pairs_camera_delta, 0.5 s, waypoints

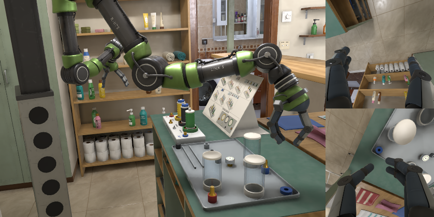R 355 86 811, 5 96 26, -74 -14 66, 26, tips 0 -22 145, 12 21 146, -12 21 146. L -284 -142 1703, 15 90 42, -97 7 22, 126, tips 0 75 145, 12 -74 147, -12 -74 147. Base. Camera 1345, -5 -96 -26

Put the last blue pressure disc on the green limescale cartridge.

R: position x=+10 y=+139 z=+35 rotation rx=-0.1 ry=+0.0 rz=+0.1 grip=+1 thumb thumb_x=+0 thumb_y=-1 thumb_z=+0 index index_x=+0 index_y=+0 index_z=+0 middle middle_x=+0 middle_y=+0 middle_z=+0 | L: position x=+1 y=+1 z=+2 rotation rx=-0.1 ry=+0.0 rz=+0.1 | base forward=+0 left=+0 turn_left=+0.0
